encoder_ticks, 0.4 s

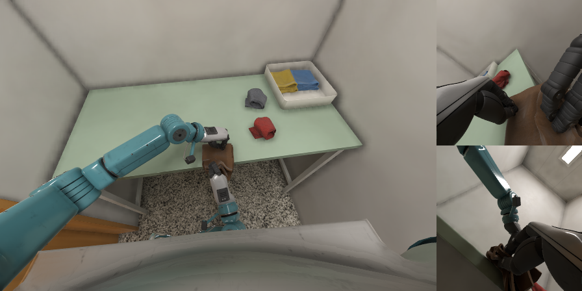R joints 1 14 -64 91 -114 -61 115, 371 -5 827, 90 14 -41, 40 7 91, 5, tips 16 31 125, 21 50 126, 9 51 126. L joints 47 20 -63 93 56 -48 -17, 453 -47 827, 7 -19 -98, -31 93 -21, 0, tips 12 -45 122, 21 -47 124, 5 -50 126. Torso joints 309. Base. Head -5 58. Camera 136 -6 1350, 53 -5 -85, -9 -100 0
2054,2212,1325,3084,755,1350,3355,5,16,31,125,21,50,126,9,51,126,2580,2280,1332,3107,2690,1506,1856,0,12,-45,122,21,-47,124,5,-50,126,309,0,0,2048,1992,2709

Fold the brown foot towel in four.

2055,2212,1325,3083,756,1351,3355,0,19,67,110,18,27,114,5,39,119,2588,2275,1333,3084,2708,1510,1836,0,19,-71,109,18,-27,114,5,-39,119,309,0,0,2048,1992,2709
